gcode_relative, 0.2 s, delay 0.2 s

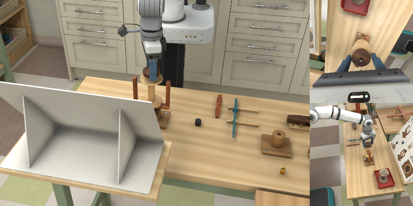R 699 0 208, 1 -1 -100, -96 -28 -1, 63. Camera 1668 135 830, -79 -10 -61, -12 99 0

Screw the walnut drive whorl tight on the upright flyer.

G91 G1 X0.2 Y-0.2 Z1.0 A0.3 B0.4 C22.9 S63.0
